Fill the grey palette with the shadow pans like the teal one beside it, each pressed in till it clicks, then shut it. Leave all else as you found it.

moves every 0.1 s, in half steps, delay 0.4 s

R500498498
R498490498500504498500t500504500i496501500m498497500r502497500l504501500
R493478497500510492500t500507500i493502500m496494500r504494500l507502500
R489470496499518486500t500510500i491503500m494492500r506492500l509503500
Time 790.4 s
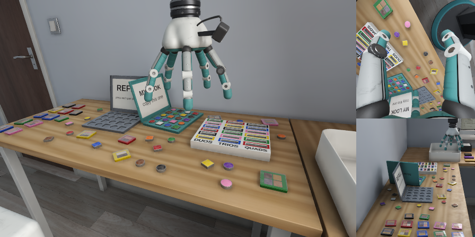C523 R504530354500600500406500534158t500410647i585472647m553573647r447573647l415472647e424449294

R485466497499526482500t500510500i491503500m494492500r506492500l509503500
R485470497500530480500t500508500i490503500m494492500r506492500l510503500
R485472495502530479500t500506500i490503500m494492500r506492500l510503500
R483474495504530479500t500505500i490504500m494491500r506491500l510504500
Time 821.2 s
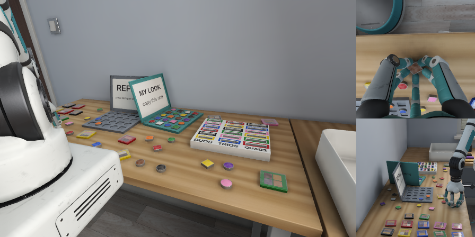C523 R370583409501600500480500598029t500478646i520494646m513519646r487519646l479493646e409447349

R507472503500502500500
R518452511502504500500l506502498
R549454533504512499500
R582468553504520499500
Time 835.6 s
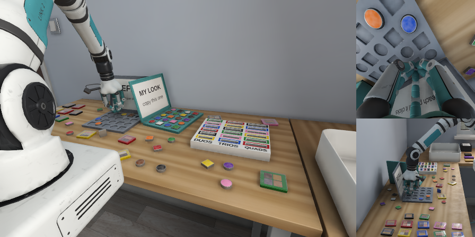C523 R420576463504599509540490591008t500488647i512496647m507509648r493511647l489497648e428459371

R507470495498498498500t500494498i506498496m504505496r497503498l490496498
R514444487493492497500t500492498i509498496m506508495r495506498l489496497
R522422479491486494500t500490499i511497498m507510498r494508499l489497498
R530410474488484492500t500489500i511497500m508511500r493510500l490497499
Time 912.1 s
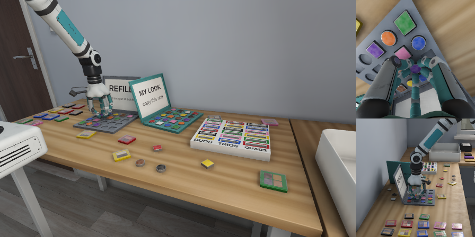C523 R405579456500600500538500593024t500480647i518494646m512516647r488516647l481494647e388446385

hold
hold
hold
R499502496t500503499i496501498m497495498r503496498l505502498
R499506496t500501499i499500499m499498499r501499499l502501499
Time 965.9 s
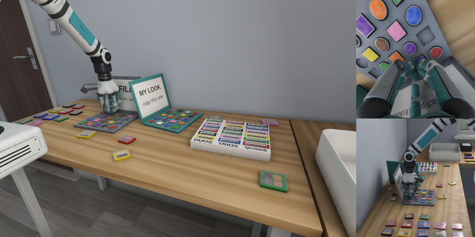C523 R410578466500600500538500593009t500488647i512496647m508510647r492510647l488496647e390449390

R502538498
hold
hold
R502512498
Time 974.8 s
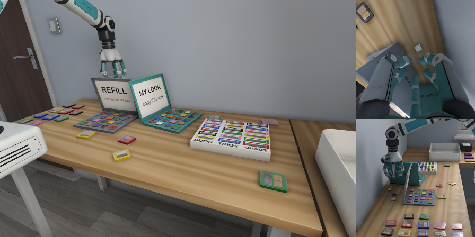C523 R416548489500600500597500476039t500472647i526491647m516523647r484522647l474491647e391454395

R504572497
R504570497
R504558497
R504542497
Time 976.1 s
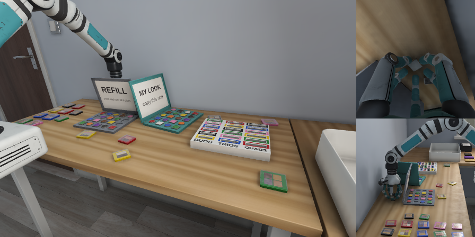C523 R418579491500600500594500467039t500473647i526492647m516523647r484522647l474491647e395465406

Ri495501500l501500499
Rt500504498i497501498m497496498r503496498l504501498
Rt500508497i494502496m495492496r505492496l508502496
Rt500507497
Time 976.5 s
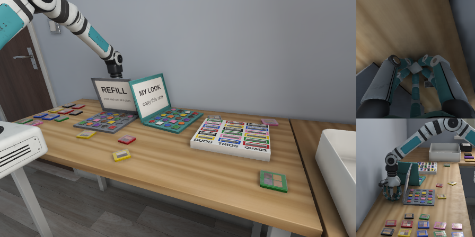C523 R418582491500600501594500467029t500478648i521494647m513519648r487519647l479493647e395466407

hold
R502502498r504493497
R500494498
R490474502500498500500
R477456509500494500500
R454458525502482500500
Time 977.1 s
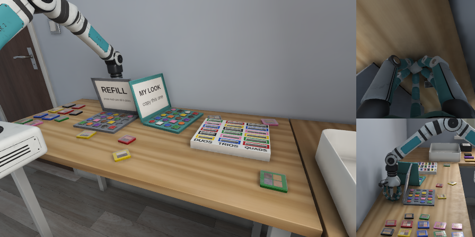C523 R418582491500600501594500467027t500478647i520494646m512518647r487518647l479494647e395466407

R431472542502472500500
R421486546500466498500
R424494537500464498500
R429498522502464500500
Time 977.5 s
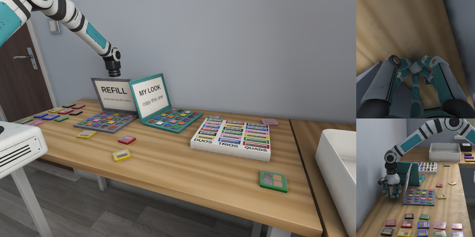C523 R413576494500600501596500473027t500478647i520494646m512518647r488518647l479494647e392464406

R434498505502464502500
R438498488502464500500
R442498473502464500500
R446496453502464500500
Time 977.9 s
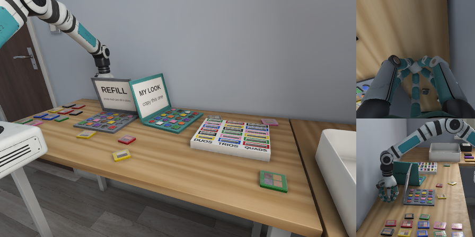C523 R397574502501600501600499499027t500478647i520494646m512518647r488518647l479494647e385467410

R451498436500464500500
R454498423500464500500i494501498m497493497r503493497
R457498417500464500500
R463498416500466498500
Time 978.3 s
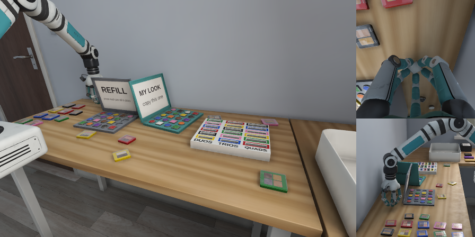C523 R384575497501600503597498526027t500478647i520494646m512518647r488518647l480494647e379462406

R470498418500464498500
R485498423500464498500
R499498433500464500500
R518498444500466500500
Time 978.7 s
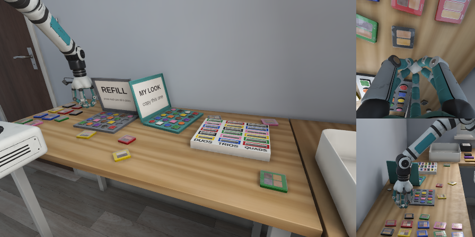C523 R374575480501600503586497550027t500478647i520494647m513518647r488518647l480494647e376452395

R534498453500466498500
R552498461500464498500
R568500470500464498500
R582502482502466498500
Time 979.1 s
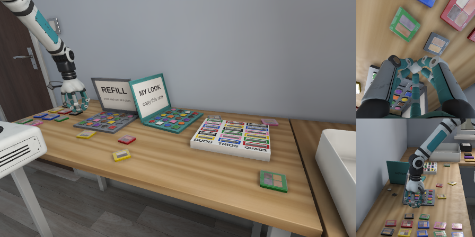C523 R374575466501600504570496571027t500478647i520494647m513518647r488518647l480494647e375445386

R584508490502468498500
R561516500500476498500i494501497m498494498r502492497l507502497
R532520508500486498500
R512514508
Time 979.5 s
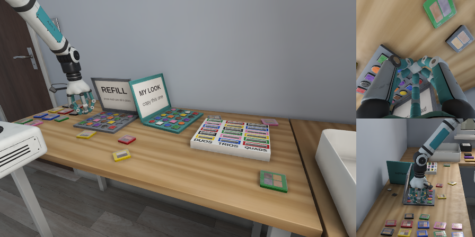C523 R387575460502600505549495587027t500478647i519494647m512517647r488518647l480494647e380443382

hold
hold
hold
R504500499500502500500
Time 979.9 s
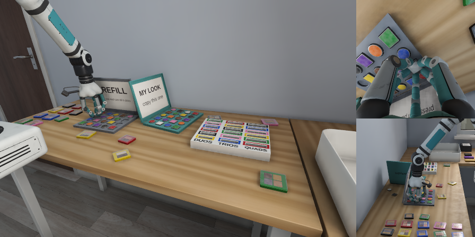C523 R396579461502600505538495592026t500478647i519494646m512517647r488518647l480494647e384445385

R506500499i497501499m500497499r501493497l505501498
R506498499500502500500
Ri496502498m499498499r501492497
Rl506501498
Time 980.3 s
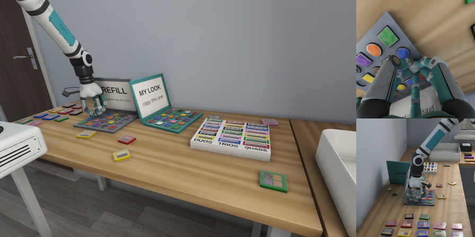C523 R396579461502600505538494592025t500478647i517494646m512515647r488517647l481494646e384445385

hold
R500500500
R498500500500496500500
R496500501500492500500
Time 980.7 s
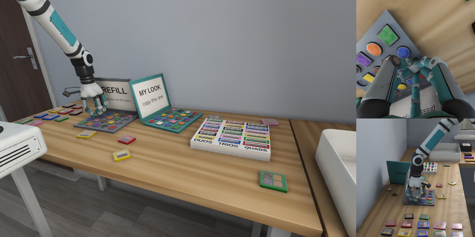C523 R397579461502600505539495592025t500478647i517494646m512515646r488517647l481494647e384445385

hold
R500502498
Rt500507497i496499498m499499499r502493497
hold
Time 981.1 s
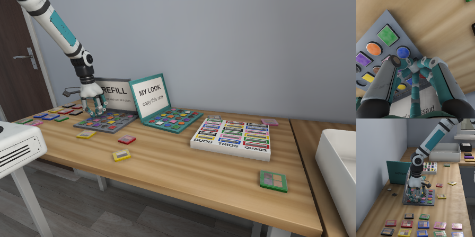C523 R396579461502600505537495593025t500478647i517495646m511515646r487517647l481493647e384446385

hold
R502502500500496500500t500504499i498499499r501497499l503501499
R502504500500494500500t500501500i500500501m500500501r500500501l501500500
Rt500500499i501500500m500501500r500501500l499500500
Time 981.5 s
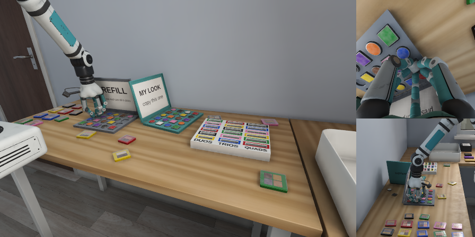C523 R396579461502600505536495593025t500478647i517495645m512515646r488516647l481493647e384446385

Rt500500499m501502500r499501499
R500500500t500499499i502500500r499501499
R500494500i502499500m502502500l499500499
R502490498t500495500i505498500m503504500r497504500l495498499
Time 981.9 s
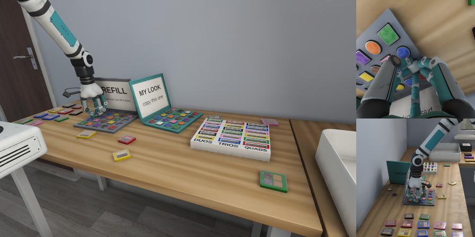C523 R396579461502600505533495594026t500476648i517495646m511514646r487517648l479492648e384446386

R497484496t500495500i507497501m504505501r497505500l494498499
R478478494500502500500t500497499m503505501l496499500
R454474493500504500500t500500499i504498501
R422482505500510500500
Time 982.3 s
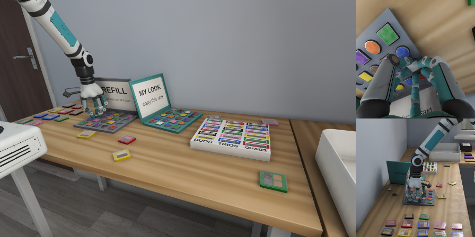C523 R396579461502600505533495594031t500474647i520494645m513517646r486519646l478492647e384446385

R403492525500514502500
R419498563498516502500
R449498595498518502500i501500500
R485498613498518502500
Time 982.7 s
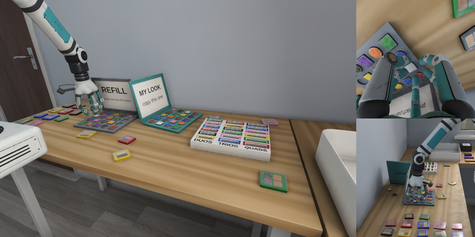C523 R386574461502600505537495593039t500472646i525492646m516522646r484523647l473491647e380444383

R514498615500516502500
R543498608500516502500
R569498592500518502500
R595496559500518502500
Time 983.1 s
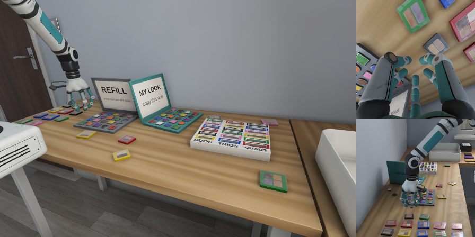C523 R374574480502600503548496587039t500472646i526492647m516522647r484523647l474491647e375452395

R612496523500516502500
R621496493500516500500
R619498475500516500500
R619498464500514500500
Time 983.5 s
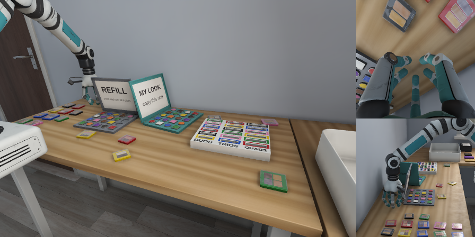C523 R388575499501600502559498580039t500472646i526492647m516522647r484523647l474491647e381464408

R617498463500512500500
R611506462500512500500
R596514461498512500500
R562520463
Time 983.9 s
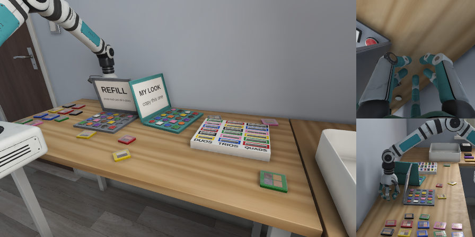C523 R413574496500600501568499573039t500472646i526492647m516522647r484523647l474491647e392465406

R529522470500504498500
R508514480
hold
hold
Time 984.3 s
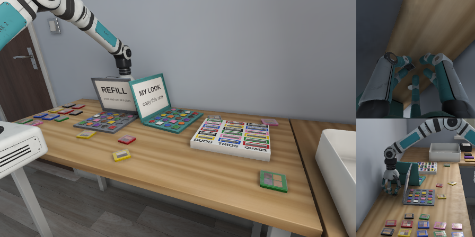C523 R433577488499600500573500568039t500472646i526492647m516522647r484523647l474491647e401465404

hold
R500508500t500503500i497501500m498497500r502497500l504501500
R500516500t500504500i495501500m497496500r503496500l505502500
R500520500t500504500m497496500r503496500l505502500
R502516500t500504500i495501500m497496500r503496500l505502500
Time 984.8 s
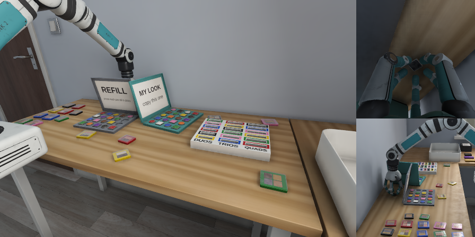C523 R434579486500600500574500567039t500472646i526492647m516522647r484523647l474491647e402465403

R502508500t500504500i495502500m497496500r503496500l505502500
R500508498t500499500i495502500m499500500r503496500l500501500
Rt500502499i497501498m498497498r502497498l503502498
Rt500505497i495502496m496494496r504495496l507503496
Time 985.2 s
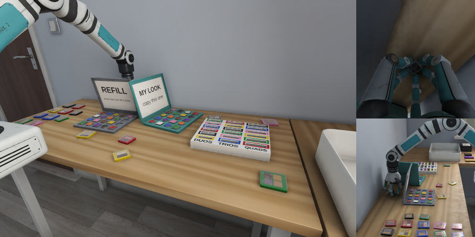C523 R434582486500600500574500567031t500476646i522492647m514518647r486519647l478493647e402466405

Ri495502497
Rt500505498l507502497
R502500498t500504499m497496498r502495498l506501498
R499494496
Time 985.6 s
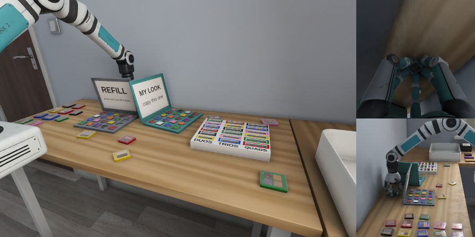C523 R434583486501600500574499567028t500476646i520493646m512517646r488517646l479493646e402467405

R487480496
R469466500500498500500
R442456515500496500500
R419460536500496500500
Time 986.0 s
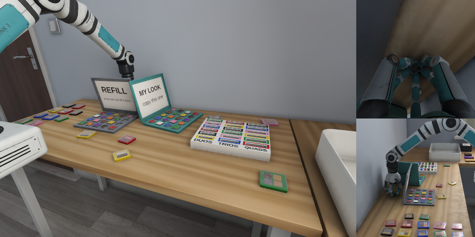C523 R434582486500600500574500567027t500477646i520493646m512517646r488517646l480493646e402467405

R410472560502494500500
R411488575502492500500
R407496575502490500500t500505498m498495498l507502497
R400498560502488500500
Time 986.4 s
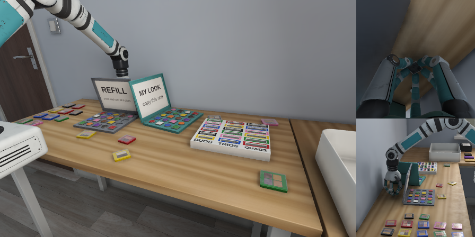C523 R423575490501600500573500569027t500477647i520493646m512517646r488517646l480493647e396463404

R396498518502488500500
R397498473502488500500
R412496434504488499500
R427498406502488500500
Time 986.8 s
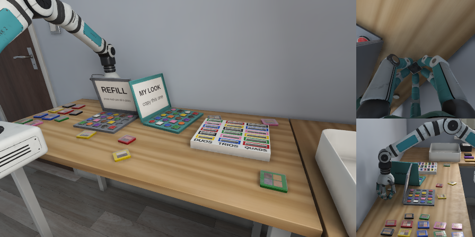C523 R402574505501600501568499574027t500477647i520493646m512517646r488517646l480493646e387470412

R438498394502490500500
R444498391500492500500
R461498385500490498500
R485498383500488498500
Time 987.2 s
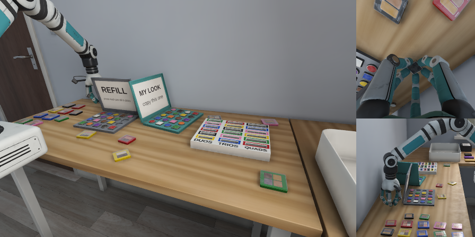C523 R382574494502600503561496579027t500477647i520493646m512517646r488517646l480493646e379460404

R530498394500488498500
R571498413500488500500
R599500434500490500500
R613500451500490498500
